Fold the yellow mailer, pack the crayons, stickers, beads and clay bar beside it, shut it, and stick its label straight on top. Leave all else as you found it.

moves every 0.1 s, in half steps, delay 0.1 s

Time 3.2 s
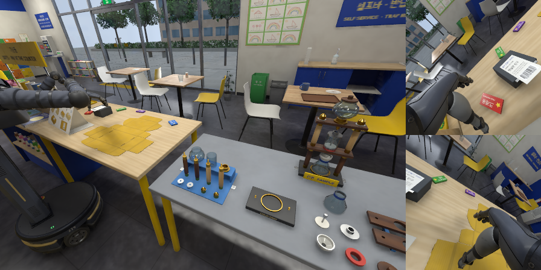C531 R294608550500600500565500576096t515488623i521606624m504606625r487607622l472604602e330566468 L212607623500600500436500423096t515512623i521394624m504394625r487393622l472396602e139606576

hold
R500496500 L500496500
R500488500e500488500 L500488500e500488500
R500476500e500476500 L500476500e499476499
R499466499e500466500 L500466500e499464499
R499458499e500458500 L499458499e500460500
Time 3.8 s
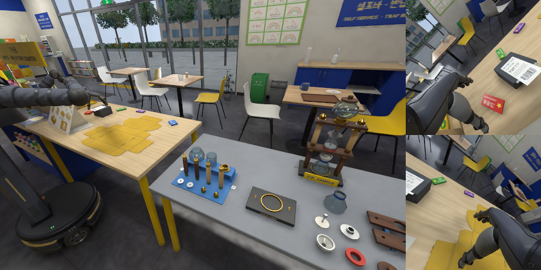C531 R294603550500600500565500576096t515488623i521606624m504606625r487607622l472604602e330561468 L212602624500600500436500423096t515512623i521394624m504394625r487393622l472396602e139601576

R500448500e501454501 L499448499e503456506
R500452500e500458500 L501452499e503458506
R500460500e500462500 L500460500e501460501
R500462500e500460500 L500462500e501462499
R500460500e500460500 L500460500e500460500
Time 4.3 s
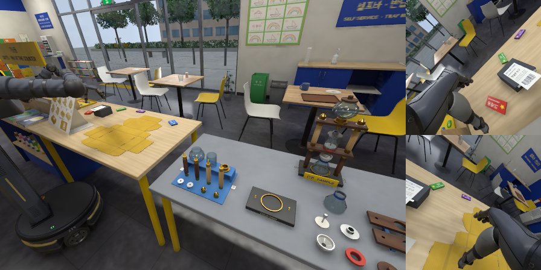C531 R294591550500600500564500576096t515488623i521606624m504606625r487607622l472604602e330549468 L212589623500600500436500423096t515512623i521394624m504394625r487393622l472396602e139589577

R500460500e500462500 L500462500e500460500
R500460500e500462500 L500460500e500460500
R500460500e500458500 L500460500e500460500
R500462500e500460500 L500462500e499462499
R500462500e500462500 L500462500e499462499
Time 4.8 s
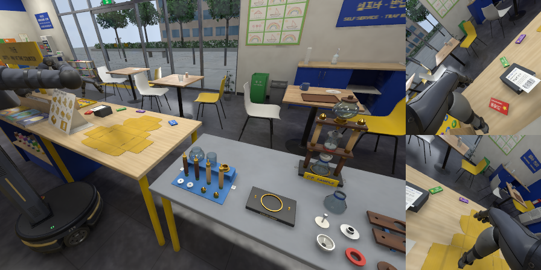C531 R294579550500600500564500576096t515488623i521606624m504606625r487607622l472604602e330538468 L212578624500600500436500423096t515512623i521394624m504394625r487393622l472396602e139578577

R500462500e500462500 L500460500e500460500
R500460500e500460500 L500458500e500460500
R499460499e500460500 L499460499e500460500
R499460499e500460500 L500462497e499462499
R501462499e500460500 L500462500e500462500
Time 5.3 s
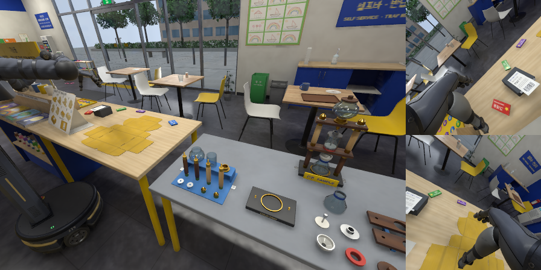C531 R294568550500600500564500576096t515488623i521606624m504606625r487607622l472604602e330527468 L212567623500600500436500423096t515512623i521394624m504394625r487393622l472396602e139567577

R501464499e500462500 L500464500e500462500
R500470500e499468499 L500470500e499466496
R500480500e499476499 L500480500e497474494
hold
hold
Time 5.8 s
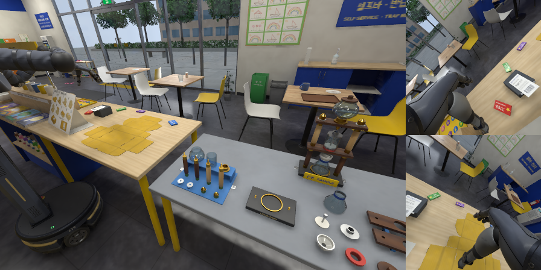C531 R294562550500600500564500576096t515488623i521606624m504606625r487607622l472604602e330520468 L212561623500600500436500423096t515512623i521394624m504394625r487393622l472396602e139559576

hold
hold
hold
hold
B500500497
B500500490
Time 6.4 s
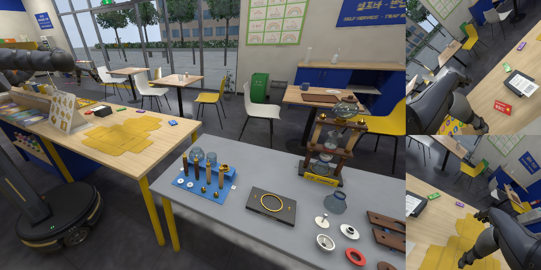C531 R294562550500600500565500576096t515488623i521606624m504606625r487607622l472604602e330520468 L212561623500600500436500423096t515512623i521394624m504394625r487393622l472396602e139560576

B500500482
B500500476
L503498497 B500500470
L503498497 B500500463
R500498497 B500500457
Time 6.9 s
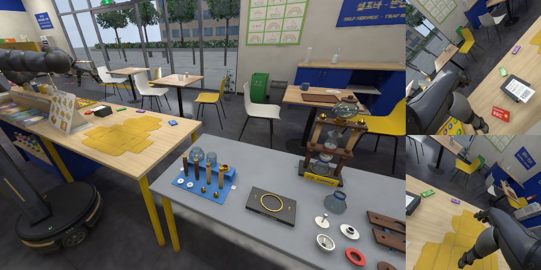C531 R301562541500600500571500571096t515488623i521606624m504606625r487607622l472604602e329520454 L226561622500600500429500429096t515512623i521394624m504394625r487393622l472396602e151560582

B500500452
R501500499 B500500446
R501500499 L501500499 B500500441
B500500436
L501498499 B500500432
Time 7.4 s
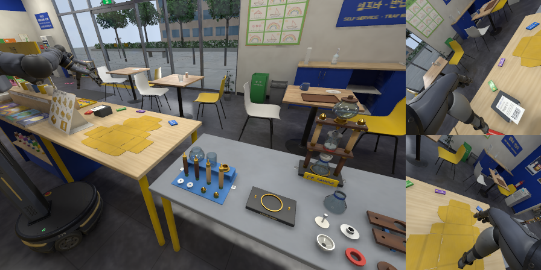C531 R314562518500600500584500555096t515488623i521606624m504606625r487607622l472604602e323520426 L257561612500600500416500445096t515512623i521394624m504394625r487393622l472396602e176560589

L501498499 B500500428
B500500426
B500500423
B500500420
R500500497 B500500418
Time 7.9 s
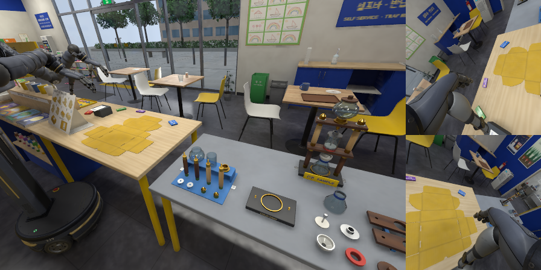C531 R323562483500600500596500529096t515488623i521606624m504606625r487607622l472604602e306520391 L296561589500600500404500471096t515512623i521394624m504394625r487393622l472396602e212560590

B500500418
B500500417
B500500417
B500500418
B500500419
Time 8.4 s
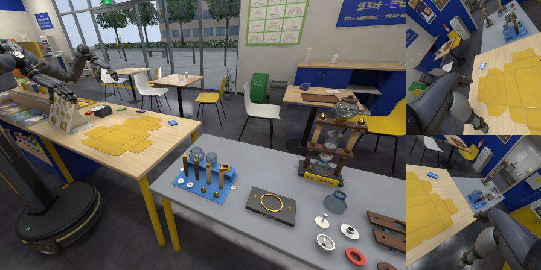C531 R322562442500600500600500497096t515488623i521606624m504606625r487607622l472604602e276520361 L329561552500600500400500503096t515512623i521394624m504394625r487393622l472396602e250560579

B500500421
B500500423
R499498501 B500500426
B500500430
B500500434
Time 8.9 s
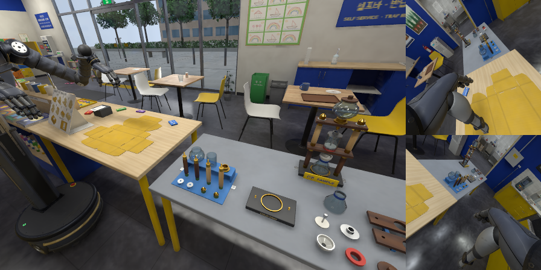C531 R309562406500600500595500468096t515488623i521606624m504606625r487607622l472604602e242520342 L348561509500600500405500532096t515512623i521394624m504394625r487393622l472396602e280560558

B500500439
B500500444
B500500449
B500500454
R501500501 L500500503 B500500460
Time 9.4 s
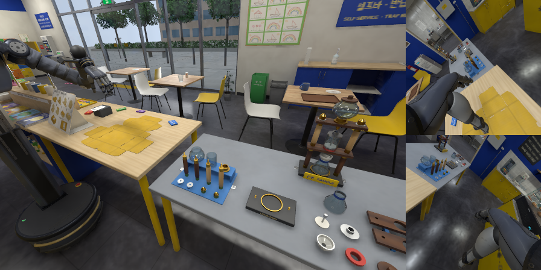C531 R293562383500600500585500448096t515488623i521606624m504606625r487607622l472604602e215520336 L354560475500600500415500552096t515512623i521394624m504394625r487393622l472396602e297560539

B500500466
B500500473
B500500480
R500500503 L500500503 B500500486
B500500493
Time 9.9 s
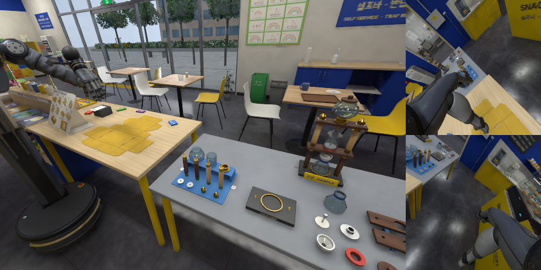C531 R283562373500600500579500439096t515488623i521606624m504606625r487607622l472604602e202520335 L354561458500600500421500561096t515512623i521394624m504394625r487393622l472396602e304560529

R501500501
hold
hold
hold
hold
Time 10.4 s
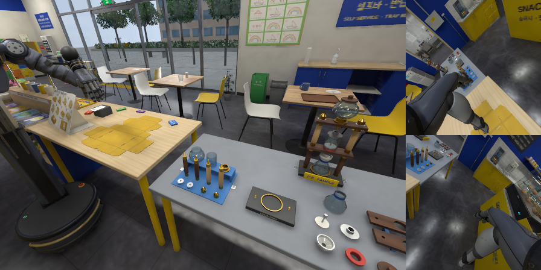C531 R283562373500600500579500438096t515488623i521606624m504606625r487607622l472604602e202520335 L354561457500600500421500562096t515512623i521394624m504394625r487393622l472396602e304560529

hold
B502500500
B505500500
B508500500
B511500500
B515500500
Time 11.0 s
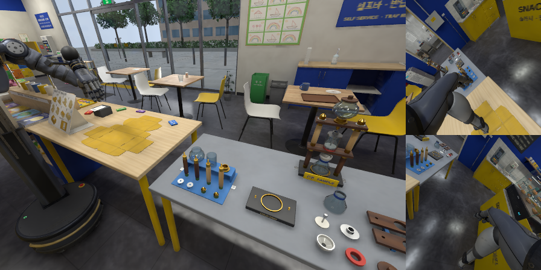C531 R285562372500600500579500438096t515488623i521606624m504606625r487607622l472604602e205520333 L356560456500600500421500562096t515512623i521394624m504394625r487393622l472396602e306560527

B518500500
B521500500
B524500500
B528500501
B531500501
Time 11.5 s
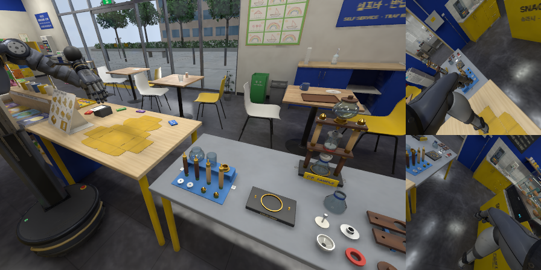C531 R294562365500600500579500438096t515488623i521606624m504606625r487607622l472604602e215520325 L365560449500600500421500562096t515512623i521394624m504394625r487393622l472396602e316560519

B533500501
B536500500
B539500500
B542500501
B545500501
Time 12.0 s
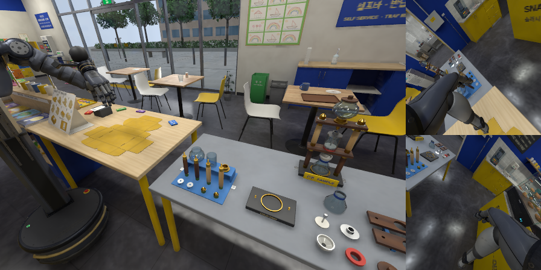C531 R310562353500600500579500438096t515488623i521606624m504606625r487607622l472604602e231520312 L380560437500600500421500561096t515512623i521394624m504394625r487393622l472396602e332560507

B547500501
B549500501
B552500501
B555500500
B557500500
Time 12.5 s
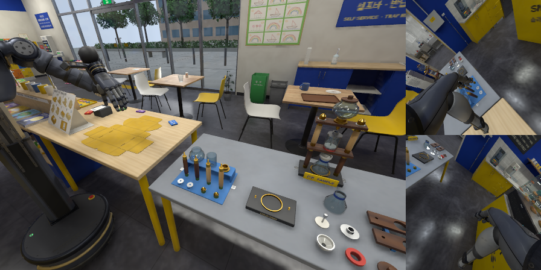C531 R332562336500600500579500439096t515488623i521606624m504606625r487607622l472604602e254520295 L402560421500600500421500561096t515512623i521394624m504394625r487393622l472396602e354560490

B558500501
B560500501
B563500501
B565500501
B566500501
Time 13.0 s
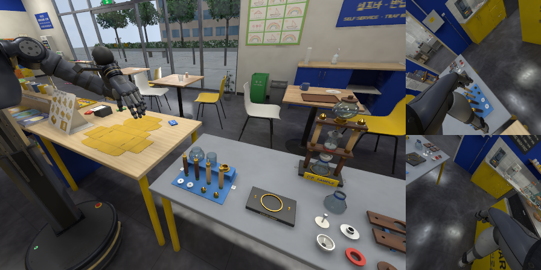C531 R358562316500600500579500439096t515488623i521606624m504606625r487607622l472604602e281520274 L429560400500600500421500561096t515512623i521394624m504394625r487393622l472396602e381560469

B567500501
B568500501
B570500501
B571500501
B572500501
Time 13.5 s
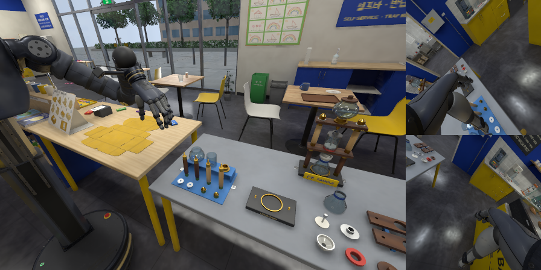C531 R389562293500600500579500439096t515488623i521606624m504606625r487607622l472604602e312520251 L459560378500600500420500561096t515512623i521394624m504394625r487393622l472396602e412560446

B573500502
B574500502
B574500501
B574500501
B574500501
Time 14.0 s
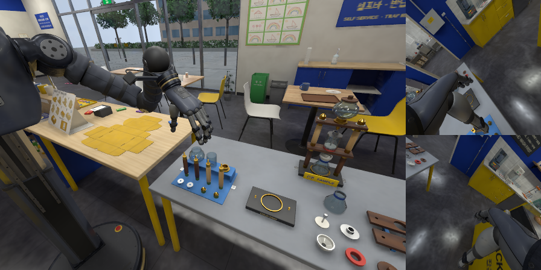C531 R422562268500600500580500440096t515488623i521606624m504606625r487607622l472604602e346520226 L492561353500600500420500560096t515512623i521394624m504394625r487393622l472396602e444560422

B575500501
B575500501
B575500501
B574500501
B574500501
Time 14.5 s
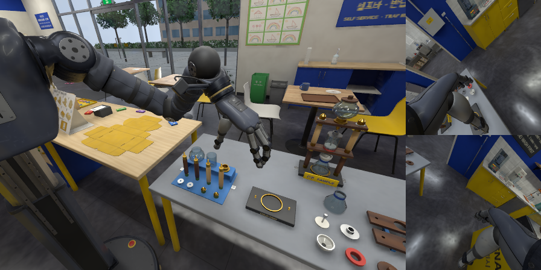C531 R456562243500600500580500440096t515488623i521606624m504606625r487607622l472604602e379520201 L525561329500600500420500560096t515512623i521394624m504394625r487393622l472396602e477560397

B573500501
B572501502
B571501502
B571500499
B570500498
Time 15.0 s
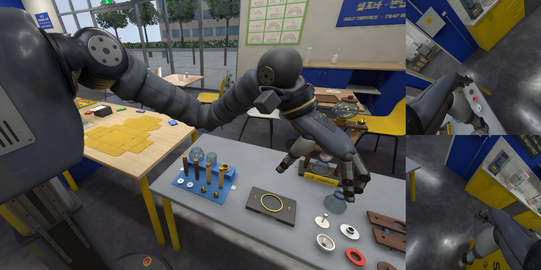C531 R489562220500600500580500440096t515488623i521606624m504606625r487607622l472604602e412520177 L558561306500600500420500559096t515512623i521394624m504394625r487393622l472396602e509560374

B568500501
B566500501
B565500501
B564500501
B562500501
